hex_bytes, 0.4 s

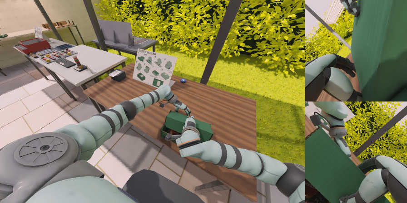R 162 475 271, 14 94 31, 40 -35 85, 56, tips 12 6 105, 18 75 106, 3 75 105. L 182 561 407, 25 95 -19, -85 31 43, 50, tips 13 -8 105, 18 -71 105, 3 -70 105. Base. Head 26 42. Camera 620, -2 72 69, 100 3 0

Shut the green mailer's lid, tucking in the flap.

80671690A51180580487780D8297FE8007D87FF8017D880080080080080080080061C800800800800800800800800800800800800800800
